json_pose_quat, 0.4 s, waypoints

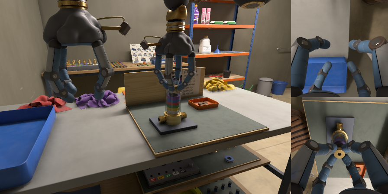R 646 44 172, 0 0 -100, 54 -84 0, 24, tips 0 -21 177, 21 1 178, 0 22 178, -23 -1 178. L 622 357 213, 0 0 -100, -87 -49 0, 70, tips 0 45 179, 45 0 179, 0 -45 178, -44 0 179. Camera 202 439 331, 80 -50 -33, -53 -85 -2
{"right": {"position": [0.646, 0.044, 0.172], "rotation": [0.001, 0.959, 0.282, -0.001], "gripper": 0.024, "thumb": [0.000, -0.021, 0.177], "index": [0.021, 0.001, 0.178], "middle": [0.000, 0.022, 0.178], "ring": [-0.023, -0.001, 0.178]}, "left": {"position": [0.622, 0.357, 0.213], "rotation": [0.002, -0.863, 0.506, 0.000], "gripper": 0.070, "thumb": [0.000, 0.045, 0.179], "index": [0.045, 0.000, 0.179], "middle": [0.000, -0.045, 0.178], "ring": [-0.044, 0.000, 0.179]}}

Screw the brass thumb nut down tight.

{"right": {"position": [0.645, 0.044, 0.173], "rotation": [-0.002, 0.995, 0.105, 0.001], "gripper": 0.009, "thumb": [0.000, -0.017, 0.175], "index": [0.012, 0.000, 0.173], "middle": [0.001, 0.013, 0.173], "ring": [-0.014, 0.000, 0.174]}, "left": {"position": [0.622, 0.357, 0.214], "thumb": [0.000, 0.044, 0.179], "index": [0.044, 0.000, 0.179]}}
